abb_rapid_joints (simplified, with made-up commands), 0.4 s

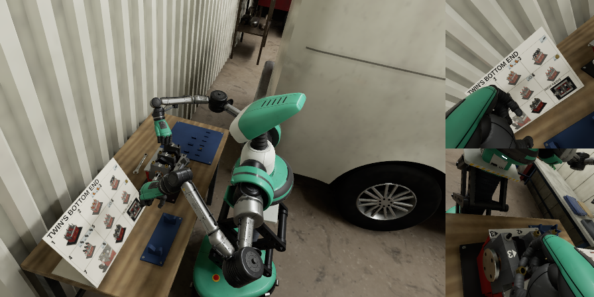R joints 105 31 -96 67 133 -96 -97, 514 -116 175, 0 -1 -100, -71 71 -1, 1, tips 17 34 105, 19 58 107, 6 44 73, -10 41 65, -21 39 58. L joints 104 101 -66 134 90 -81 33, 381 340 281, -1 1 -100, -100 1 1, 22, tips 15 -21 124, 15 -72 125, 6 -43 74, -10 -40 66, -21 -39 60. Torso joints 230. Base. Camera 96 935 1112, 9 -77 -63, -96 -23 14
T_ROB_R: MoveAbsJ [105.3,30.6,-96.3,66.6,132.8,-96.0,-97.3], v10, fine, tool0;
T_ROB_R: g_MoveTo 1.4;
T_ROB_R: Set_thumb [17.2,34.3,105.4];
T_ROB_R: Set_index [18.5,57.6,106.8];
T_ROB_R: Set_middle [6.5,43.7,72.9];
T_ROB_R: Set_ring [-9.5,40.5,64.5];
T_ROB_R: Set_little [-21.1,39.4,58.2];
T_ROB_L: MoveAbsJ [104.1,101.1,-66.1,134.1,89.7,-81.5,33.5], v10, fine, tool0;
T_ROB_L: g_MoveTo 22.2;
T_ROB_L: Set_thumb [15.4,-20.7,123.8];
T_ROB_L: Set_index [15.3,-72.5,125.2];
T_ROB_L: Set_middle [6.2,-43.4,74.1];
T_ROB_L: Set_ring [-10.0,-39.8,66.0];
T_ROB_L: Set_little [-21.3,-38.8,59.8];
Set_torso [229.8];
Set_base [0.0,0.0,0.0];

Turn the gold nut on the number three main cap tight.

T_ROB_R: MoveAbsJ [111.8,50.2,-102.3,94.6,123.5,-59.6,-45.0], v300, fine, tool0;
T_ROB_R: g_MoveTo 0.0;
T_ROB_R: Set_thumb [20.2,49.3,97.4];
T_ROB_R: Set_index [21.6,43.2,99.4];
T_ROB_R: Set_middle [6.5,43.8,68.6];
T_ROB_R: Set_ring [-10.5,40.5,60.3];
T_ROB_R: Set_little [-20.9,39.8,54.4];
T_ROB_L: Set_thumb [15.5,-20.7,123.8];
T_ROB_L: Set_index [15.2,-72.9,125.1];
T_ROB_L: Set_middle [6.0,-43.6,73.4];
T_ROB_L: Set_ring [-10.0,-39.7,66.0];
T_ROB_L: Set_little [-21.0,-38.8,59.9];
Set_base [-0.1,0.0,0.0];
